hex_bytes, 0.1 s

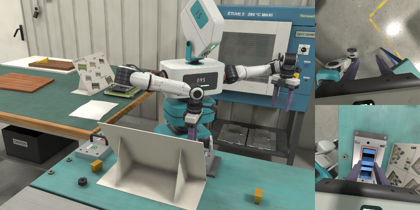R 167 629 1098, 0 100 0, -37 0 -93, 47. L 662 537 1351, 0 100 0, 56 0 -83, 64. Base. Camera 1622, 1 37 93, 100 -1 0

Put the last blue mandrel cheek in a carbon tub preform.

7FB80483E800800800B77800800800800800800803800800800
